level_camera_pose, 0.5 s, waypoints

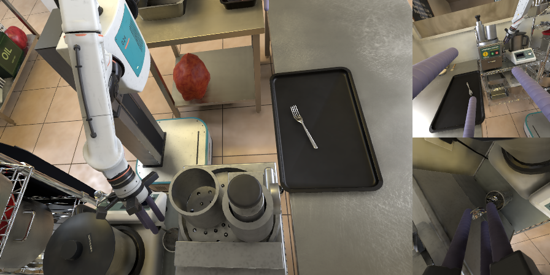R -281 710 138, 26 80 -54, -95 30 -1, 33. L 63 582 856, -10 7 -99, -100 -3 10, 116. Camera 940, -17 86 48, 98 19 0
R430678285526580446405530499033 L516645464490507401400497510116

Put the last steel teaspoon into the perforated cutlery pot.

R431695286526580446405530499029 L516645464490507401401497510116
